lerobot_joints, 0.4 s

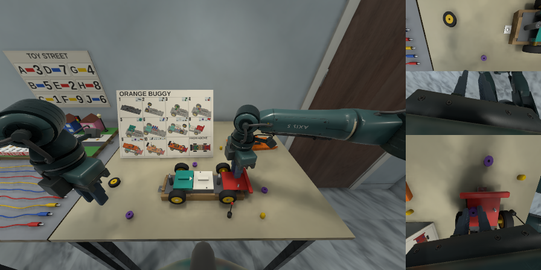R joints 98 35 -99 106 -85 83 149, 432 -115 64, 0 0 -100, -98 -21 0, 19. L joints 132 71 -120 137 -74 88 50, 299 259 128, 0 -1 -100, -22 -98 1, 25. Torso joints 276. Base. Head 0 35. Camera 117 0 441, 82 0 -57, 0 -100 0
{"right_j1.pos": 98.0, "right_j2.pos": 34.8, "right_j3.pos": -99.5, "right_j4.pos": 106.0, "right_j5.pos": -85.0, "right_j6.pos": 83.4, "right_j7.pos": 148.6, "right_grip.pos": 17, "left_j1.pos": 132.4, "left_j2.pos": 71.3, "left_j3.pos": -120.1, "left_j4.pos": 137.3, "left_j5.pos": -73.6, "left_j6.pos": 87.6, "left_j7.pos": 49.6, "left_grip.pos": 23, "t1.pos": 275.7, "forward.pos": 0.0, "left.pos": 0.0, "turn_left.pos": 0.0, "pan.pos": 0.1, "tilt.pos": 34.9}

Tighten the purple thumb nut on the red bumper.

{"right_j1.pos": 98.0, "right_j2.pos": 34.7, "right_j3.pos": -99.5, "right_j4.pos": 106.0, "right_j5.pos": -85.0, "right_j6.pos": 83.4, "right_j7.pos": 152.4, "right_grip.pos": 10, "left_j1.pos": 132.4, "left_j2.pos": 71.3, "left_j3.pos": -120.1, "left_j4.pos": 137.2, "left_j5.pos": -73.7, "left_j6.pos": 87.6, "left_j7.pos": 49.6, "left_grip.pos": 23, "t1.pos": 275.7, "forward.pos": 0.0, "left.pos": 0.0, "turn_left.pos": 0.0, "pan.pos": 0.2, "tilt.pos": 35.0}
